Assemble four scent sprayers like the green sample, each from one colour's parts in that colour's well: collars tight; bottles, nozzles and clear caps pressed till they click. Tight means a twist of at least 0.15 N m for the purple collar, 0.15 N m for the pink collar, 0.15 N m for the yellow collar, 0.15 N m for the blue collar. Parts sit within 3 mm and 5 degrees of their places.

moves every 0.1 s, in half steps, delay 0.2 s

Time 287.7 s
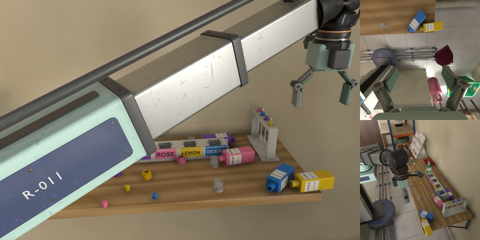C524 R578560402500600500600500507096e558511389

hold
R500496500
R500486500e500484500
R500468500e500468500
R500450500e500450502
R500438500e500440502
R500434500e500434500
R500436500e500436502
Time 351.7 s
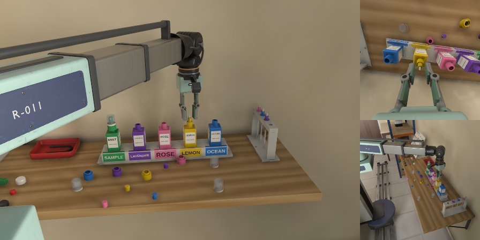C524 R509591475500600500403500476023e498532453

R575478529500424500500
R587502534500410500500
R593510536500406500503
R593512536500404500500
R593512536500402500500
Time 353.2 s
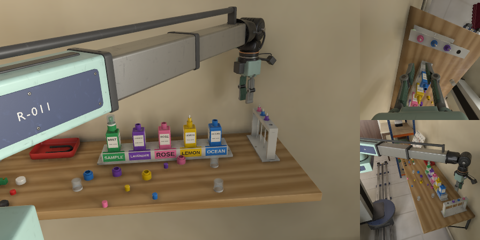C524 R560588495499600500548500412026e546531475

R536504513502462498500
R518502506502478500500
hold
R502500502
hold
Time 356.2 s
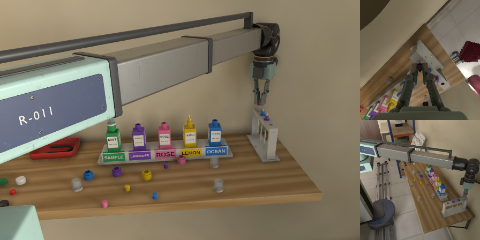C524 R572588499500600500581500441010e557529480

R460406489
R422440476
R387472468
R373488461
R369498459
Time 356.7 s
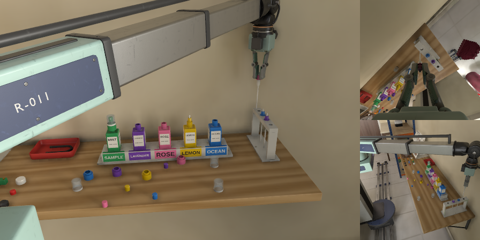C524 R567568498500600500581500441010e552513478

R367500459
R367500459
R367500459
R369500459
R367500459
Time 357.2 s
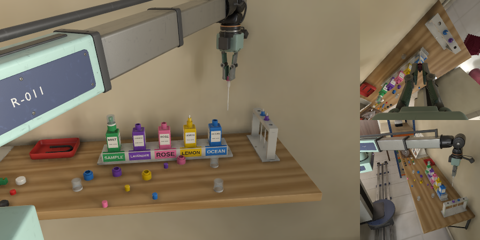C524 R539566490501600500581500441010e525512469

R369500459
R367500459
R367500459
R371500461
R391500466
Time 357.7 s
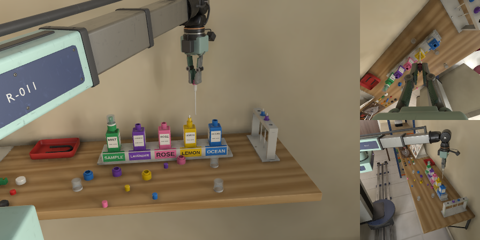C524 R508566480501600500581500441010e494513457

R414500474
R448500483
R470500491
hold
hold
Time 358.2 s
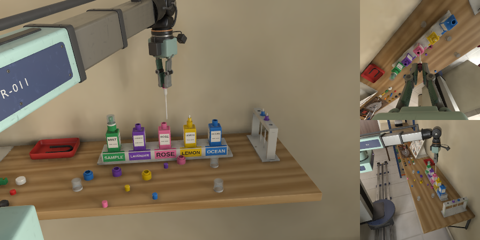C524 R489566474501600500581500441010e479513451

hold
hold
R500518500
R500538500
R500566500
R500584502
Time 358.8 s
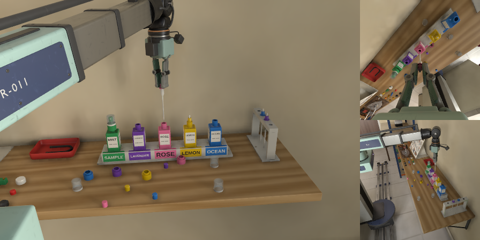C524 R488568474500600500581500441010e478515451

R500594500
R500596500
R500584500
R500568500
R500554500
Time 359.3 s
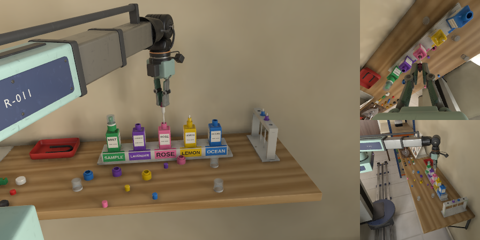C524 R488586474500600500581500441010e478531451

R500544500
R500532500
hold
hold
hold
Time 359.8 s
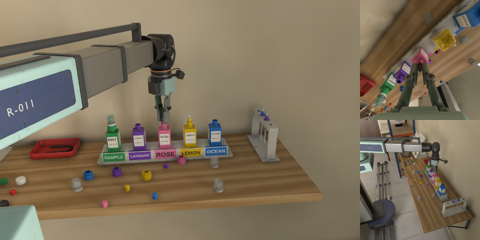C524 R488596474500600500581500441010e478538451

R500502500500500500513
hold
hold
hold
hold
hold
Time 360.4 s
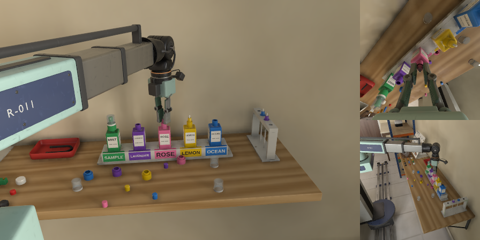C524 R488597474500600500581500441023e478539451

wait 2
R500472500
R502444500
R514420502
R532416505
R568444513
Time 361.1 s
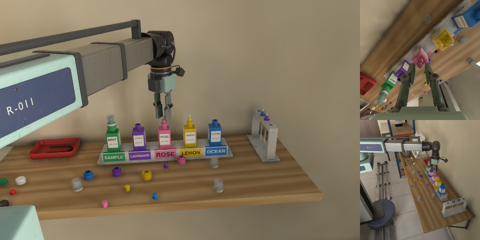C524 R488589474500600500581500441023e479533451

R598476518
R620502522
R626512522498500500503
R628512523
R628512523500500500500
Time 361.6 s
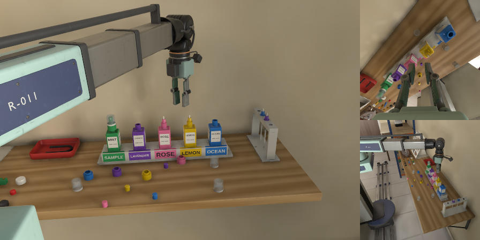C524 R508583478500600500581500441023e496527455

R628512525
R626512524
R626512522
R628514523
R628512523
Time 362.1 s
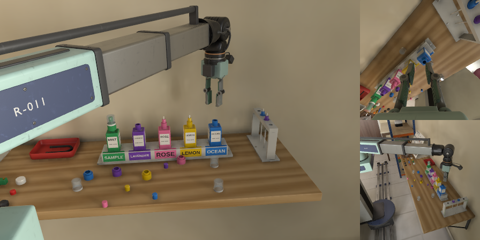C524 R535586483500600500581500441026e521529462

R628512523
R626512522
R622512522
R604510520
R580506516
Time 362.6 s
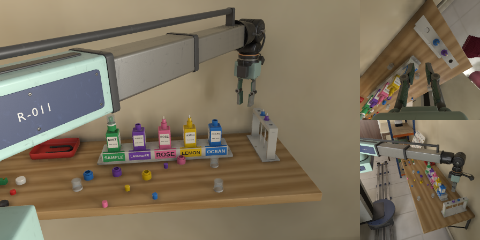C524 R562588487500600500581500441026e547532468

R550504509
R528502505
hold
hold
hold
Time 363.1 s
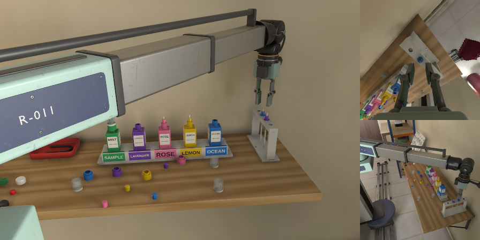C524 R573589490500600500581500441026e557533471

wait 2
R500518500
R500536500
R500548500
R500548500
R498532500
R500518500
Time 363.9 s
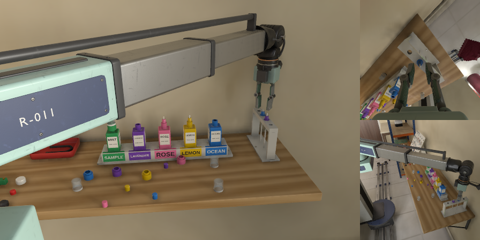C524 R573594490500600500581500441026e557537471

hold
hold
R500500500500500500473
hold
hold
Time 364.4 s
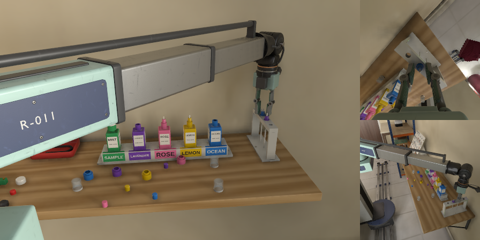C524 R573598490500600500581500441026e557541471

hold
hold
hold
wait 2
R500474500
R500446500
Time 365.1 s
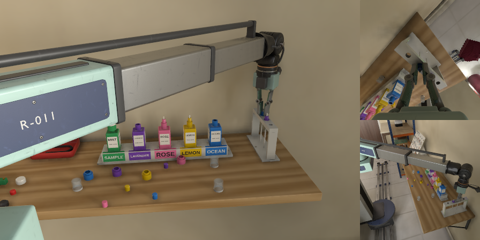C524 R573598490500600500581500441010e557541471

R500414500
R500396498
R500388500
R496386498
R476402494
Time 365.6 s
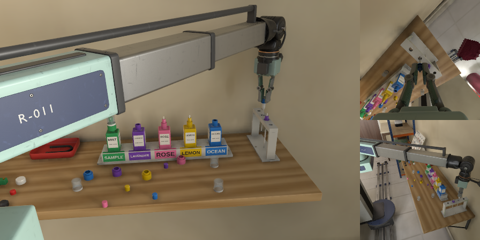C524 R573584490500600500581500441010e557530470

R448422485
R416452476
R395478470
R385494466
R381500464
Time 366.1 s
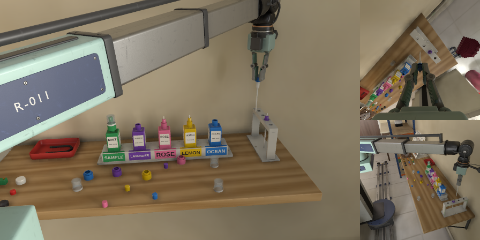C524 R561566486500600500581500441010e546512467

R379500464
R383500464
R401500470
R424500477
R452500487
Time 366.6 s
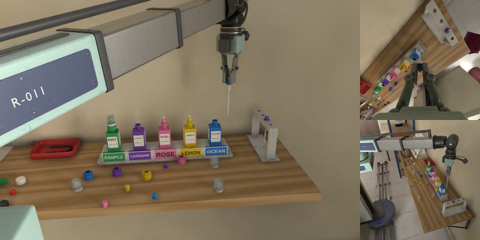C524 R539566479500600500581500441010e527512460

R474500493
hold
hold
hold
R500518500
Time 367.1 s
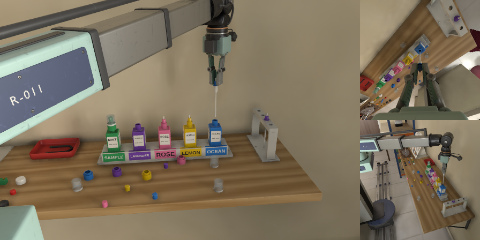C524 R530566477500600500581500441010e517512456

R500538500
R500566500
R500584500
R500594500
R500596500
R500584500
